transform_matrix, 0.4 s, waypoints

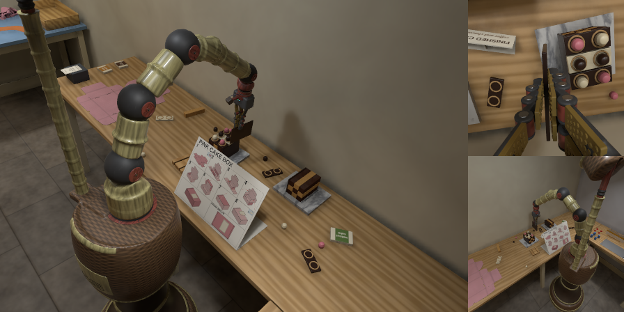R 664 -66 261, 2 6 -100, 31 95 7, 5. Base. Camera -511 -721 1222, 66 38 -65, 54 -84 7
matrix: -0.950 0.311 0.022 0.664 0.312 0.948 0.063 -0.066 -0.001 0.067 -0.998 0.261; gripper: 0.005
base: 0.000 0.000 0.000

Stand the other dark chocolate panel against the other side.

matrix: -0.956 0.288 0.051 0.712 0.292 0.951 0.099 -0.212 -0.020 0.109 -0.994 0.247; gripper: 0.000
